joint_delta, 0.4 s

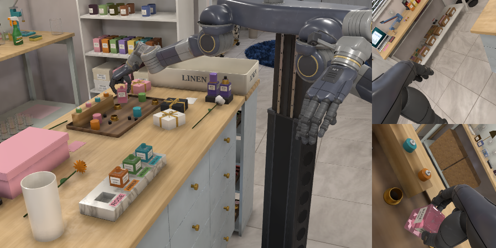R joints 78 70 74 34 -29 -65 -88, 114 -846 66, -11 -17 -98, 80 -60 2, 41, tips 15 18 124, 24 74 125, 6 74 125, -10 40 64, -21 39 57. L joints 92 79 -42 112 87 -103 13, 356 398 350, 0 0 -100, -100 0 0, 96, tips 15 12 123, 21 -106 124, 4 -106 125, -13 -107 122, -28 -104 102. Torso joints 687. Base. Camera 1103 858 737, -58 -71 -40, -77 64 -3

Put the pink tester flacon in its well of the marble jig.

R389556505699465354496485t502522495i499489498m499488497r500500495l501501497 L500500500499500500499500 B500500500
